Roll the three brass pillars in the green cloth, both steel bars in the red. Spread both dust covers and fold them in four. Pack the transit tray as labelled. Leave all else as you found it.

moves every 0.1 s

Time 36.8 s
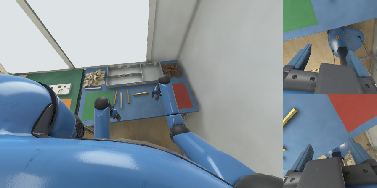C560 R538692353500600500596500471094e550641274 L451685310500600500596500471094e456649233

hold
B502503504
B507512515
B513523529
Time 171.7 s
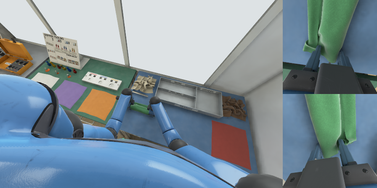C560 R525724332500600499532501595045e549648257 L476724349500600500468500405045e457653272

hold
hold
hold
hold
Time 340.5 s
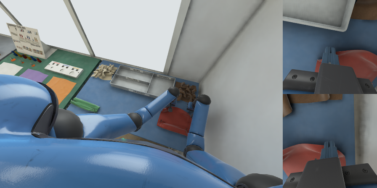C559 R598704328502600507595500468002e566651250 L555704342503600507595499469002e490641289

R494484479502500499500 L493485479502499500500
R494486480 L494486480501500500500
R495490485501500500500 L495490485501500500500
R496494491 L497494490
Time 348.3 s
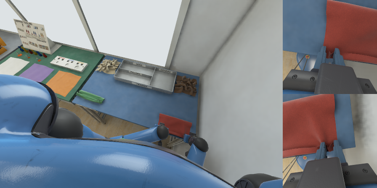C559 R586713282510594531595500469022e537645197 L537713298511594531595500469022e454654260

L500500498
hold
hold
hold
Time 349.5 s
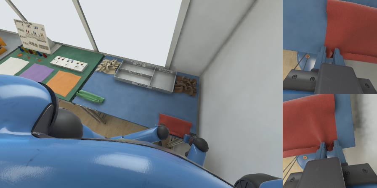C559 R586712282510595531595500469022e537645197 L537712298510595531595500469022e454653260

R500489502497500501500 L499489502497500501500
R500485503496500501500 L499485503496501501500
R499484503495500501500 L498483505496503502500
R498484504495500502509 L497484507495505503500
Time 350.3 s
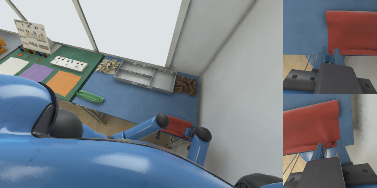C559 R584703286506598518595500469039e545649204 L535702304508598517588501452022e458653262

R495499510495500502500 L494498515496516504500
R495498511495500501508 L493498515497516504512
R495498510495500501500 L494497515497516504500
R495499510495500502507 L494498515496516504500
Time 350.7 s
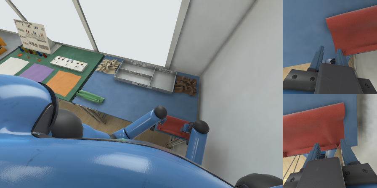C560 R582702291504599510595499469054e550651211 L532702311506599510573503432034e461653264

R496499510495500502500 L494498515496517503500
R495499510495500502508 L494498515496517503506
R494498510496500502500 L494498515497516503500
R494499510496500501504 L494498515498516503504
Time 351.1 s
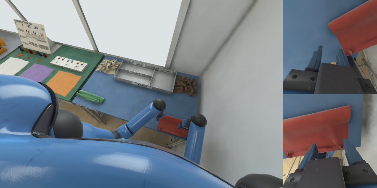C560 R580702295501600503595500469069e554653218 L530701317503600502553501415040e465653268

R494500510497500501500 L495500514498517503500
R493501510498500501505 L497501515499517502505
R493501510 L497503515499517501500
R492502510500500500504 L497503515500517500504
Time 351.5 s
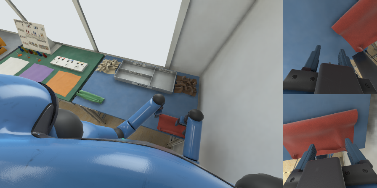C560 R577702300500600499595500469078e556653223 L528701324500600499529500404049e468652272

R492502510 L497503514501517500500
R492502510500500500504 L498503514501517500505
R492502511 L498503515500517500500
R492502511501500501504 L498504515500517500504
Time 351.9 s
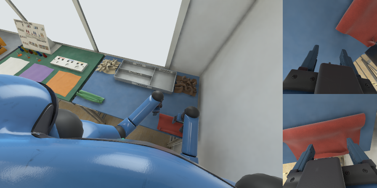C559 R573703304501600499595499469086e557653227 L527703331500600500503500400058e470651275

R492502510 L498504515500517500500
R492502510500500500504 L498503514500517500504
R493502509 L498503513501515500500
R494502508 L498503511501512500500
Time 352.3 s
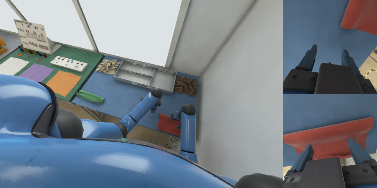C560 R570704309500600500595500468094e558653230 L526705337500600500478500402066e471650278

R496501505 L499501507500509500500
R497500503 L499500505500506500500
hold
L500500500
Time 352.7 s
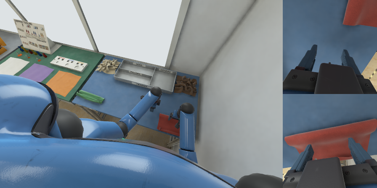C560 R568705310500600500595500468094e558653232 L526705339500600500469500405066e472649280

R500500500
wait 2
R500501500
R501503499
R501506499
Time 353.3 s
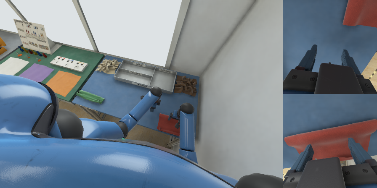C560 R569705310500600500595500468094e558653232 L526705339500600500469500405066e472650280

R501508499500499500500
R501506499 L500500500
R501504499501500500500
R500502500
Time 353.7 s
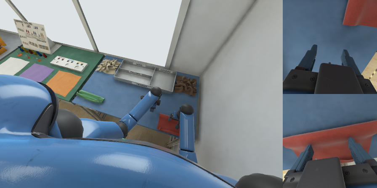C560 R569708310500600500595500469094e558653231 L526705339500600500469500405066e472650280

hold
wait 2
R500500500
R500501500
R500502500
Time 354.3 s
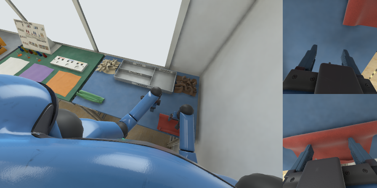C560 R569709310500600500595500469094e558653231 L526705339500600500469500405066e472649280

R500503500
hold
R500502499
R500502499
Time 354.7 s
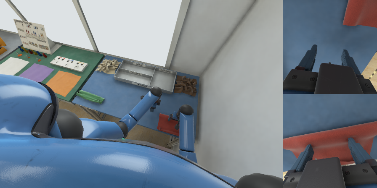C560 R569710310500600500595500469094e558653231 L526705339500600500469500405066e472649280

R500502500
R500503500
hold
R500502500
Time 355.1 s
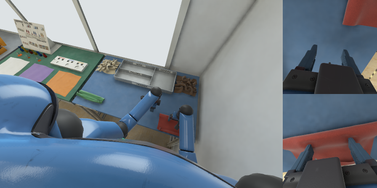C559 R569710310500600501595500469094e558653231 L526705339500600500469500405066e472650280

R500502502
R501502504
R502502507
R503502509
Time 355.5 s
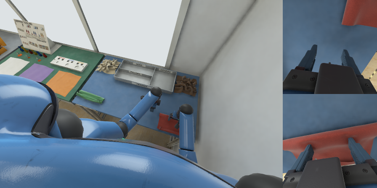C559 R570710312500600501595500469094e558653233 L526705339500600500469500405066e472650280

R503502510
R503502510
R504502511
R504502511
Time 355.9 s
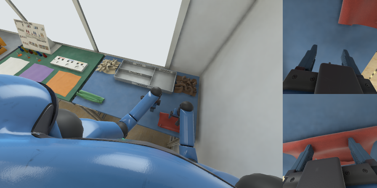C559 R571710317500600501595500469094e559653237 L526705339500600500469500405066e472650280

R504502511
R504502510
R504502510
R504502510
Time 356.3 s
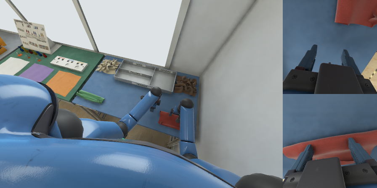C559 R573710321500600500595500469094e560653242 L526705339500600500469500405066e472650280

R504502511
R503502511
R503502510
R503503508
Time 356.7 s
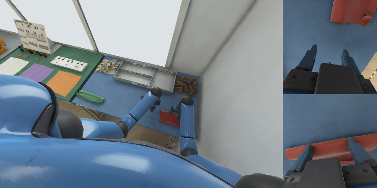C559 R574710326500600500595500469094e561652247 L526705339500600500469500405066e472650280

R502503506
R501503503
R501503501
hold
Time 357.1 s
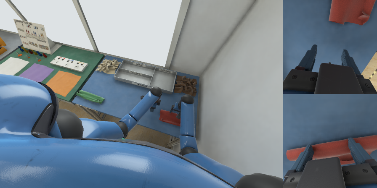C559 R575710328500600500595500469094e561651249 L526705339500600500469500405066e472650280

hold
hold
R500499500
R500498498
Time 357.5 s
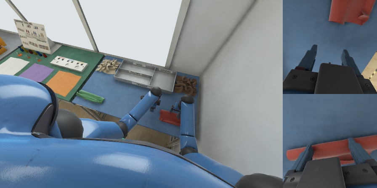C559 R575710328500600500595500469094e561651249 L526705339500600500469500405066e472650280

R499495495
R497492491
R495493486
R494497482
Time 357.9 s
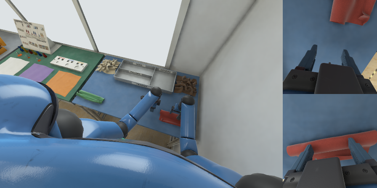C560 R573707324500600501595500469094e560652245 L526705339500600500469500405066e472649280

R495502484
R496506489
R498506494
R500505498
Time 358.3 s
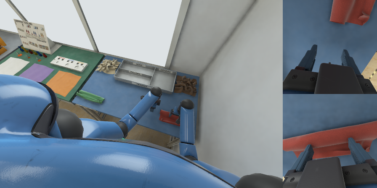C559 R572709319500600501595500469094e559653239 L526705339500600500469500405066e472649280

hold
hold
hold
hold
R500501500
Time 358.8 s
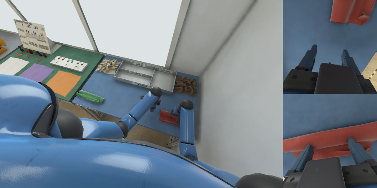C559 R572709319500600500595500469094e559653239 L526705339500600500469500405066e472649280

R500502500
R500503500
hold
R500503499
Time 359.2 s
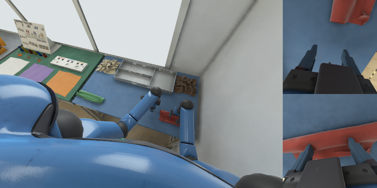C559 R572710319500600501595500469094e559653240 L526705339500600500469500405066e472650280

hold
hold
R500503500
R500503501
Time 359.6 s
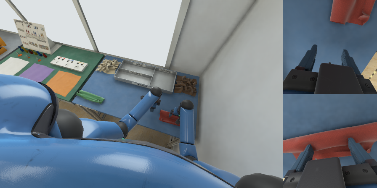C559 R572710319500600501595500469094e559653240 L526705339500600500469500405066e472650280

R501502503
R502503505
R502503508
R503503509
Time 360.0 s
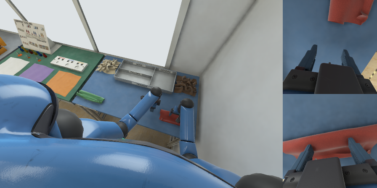C559 R573710322500600501595500469094e560653242 L526705339500600500469500405066e472650280

R504503510
R504503510
R503503510
R503503510
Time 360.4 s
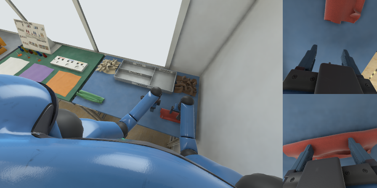C560 R574710326500600501595500469094e561652247 L526705339500600500469500405066e472650280

R503502509
R503502510
R504503511
R504502510
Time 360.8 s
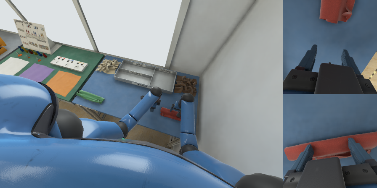C559 R576710331500600501595500469094e562651252 L526705339500600500469500405066e472650280

R503502510
R503503510
R503503509
R502502506
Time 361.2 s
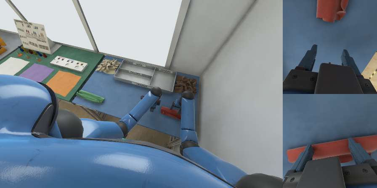C559 R577710335500600500595500469094e563649256 L526705339500600500469500405066e472650280

R502502504
R501502502
hold
R500502499
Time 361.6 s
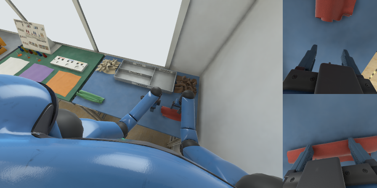C560 R578710336500600501595500469094e563649257 L526705339500600500469500405066e472650280

hold
hold
hold
hold
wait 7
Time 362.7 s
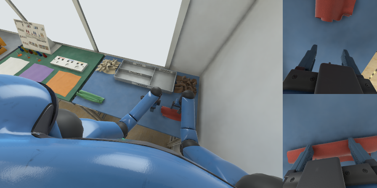C559 R578710336500600501595500469094e563649257 L526705339500600500469500405066e472650280

hold
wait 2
R500498499
R500496498
R499494496
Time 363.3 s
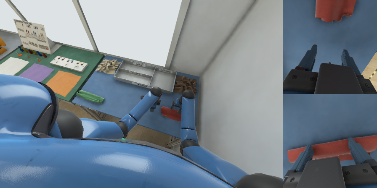C560 R577709335500600500595500469094e563649257 L526705339500600500469500405066e472649280

R497492492
R495493486
R494497482
R494502483
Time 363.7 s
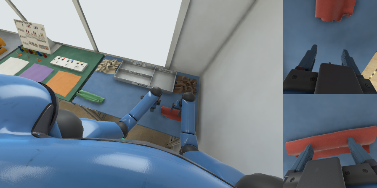C560 R575707329500600501595500469094e562651251 L526705339500600500469500405066e472650280

R496505487
R498506494
R499505498
hold
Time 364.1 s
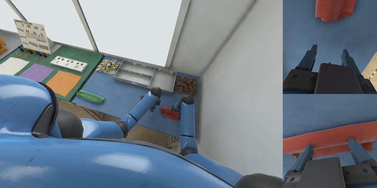C560 R574709327500600500595500469094e561651248 L526705339500600500469500405066e472649280

R500501500
hold
hold
hold
R500500500
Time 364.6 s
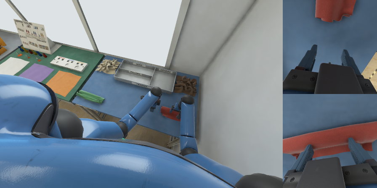C559 R575709327500600500595500469094e561651248 L526705339500600500469500405066e472649280

R500502500
R500503500
R500502500
R500502499
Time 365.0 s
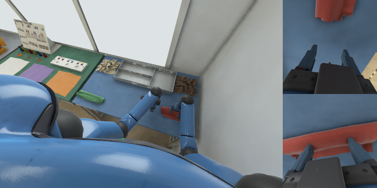C559 R575710327500600501595500469094e561651248 L526705339500600500469500405066e472650280

hold
R500503499
R500503500
R500502501
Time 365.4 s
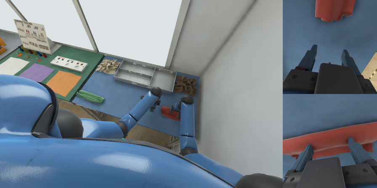C559 R575710327500600501595500469094e561651248 L526705339500600500469500405066e472650280

R501502502
R502503505
R502503508
R503502509
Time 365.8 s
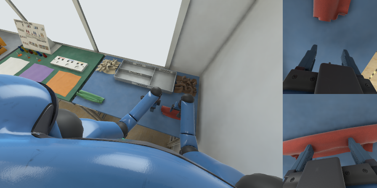C559 R576710330500600501595500469094e561651251 L526705339500600500469500405066e472650280

R503502510
R503503510
R504503510
R504503510
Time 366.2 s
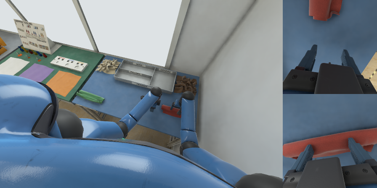C559 R577710335500600501595500469094e562650255 L526705339500600500469500405066e472650280

R504503511
R504503511
R504503510
R504502510
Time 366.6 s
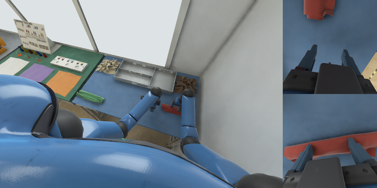C560 R579710339500600500595500469094e563648260 L526705339500600500469500405066e472650280

R504502510
R503502510
R503503509
R503503506
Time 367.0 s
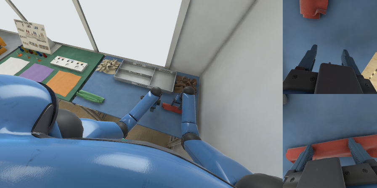C559 R580710344500600501595500469094e565646265 L526705339500600500469500405066e472650280

R502503504
hold
hold
hold
